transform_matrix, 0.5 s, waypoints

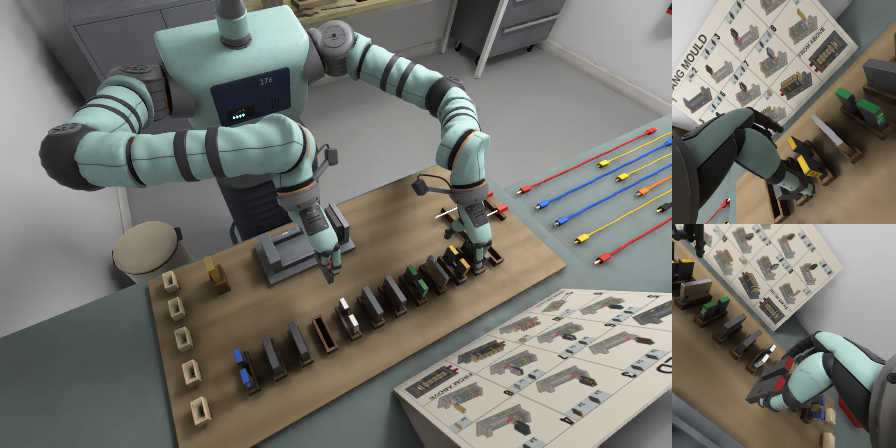R 597 -35 157, -4 1 -100, 100 1 -4, 36, tips 13 6 105, 13 71 105, 5 38 53. L 674 225 92, 0 0 -100, -100 -1 0, 53, tips 13 5 104, 13 -84 105, 5 -36 62. Camera 865 -145 646, -53 26 -81, 45 89 -1
right matrix: -0.009 0.999 -0.041 0.597 1.000 0.010 0.008 -0.035 0.008 -0.041 -0.999 0.157; gripper: 0.036; thumb: 0.013 0.006 0.105; index: 0.013 0.071 0.105; middle: 0.005 0.038 0.053
left matrix: 0.008 -1.000 -0.001 0.674 -1.000 -0.008 -0.003 0.225 0.003 0.002 -1.000 0.092; gripper: 0.053; thumb: 0.013 0.005 0.104; index: 0.013 -0.084 0.105; middle: 0.005 -0.036 0.062

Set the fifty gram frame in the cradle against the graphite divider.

right matrix: -0.008 0.993 -0.121 0.484 1.000 0.009 0.003 0.024 0.004 -0.121 -0.993 0.157; gripper: 0.021; thumb: 0.014 0.023 0.104; index: 0.014 0.053 0.103
left matrix: 0.009 -1.000 0.000 0.674 -1.000 -0.009 -0.003 0.225 0.003 0.000 -1.000 0.093; thumb: 0.013 0.004 0.104; index: 0.013 -0.085 0.106
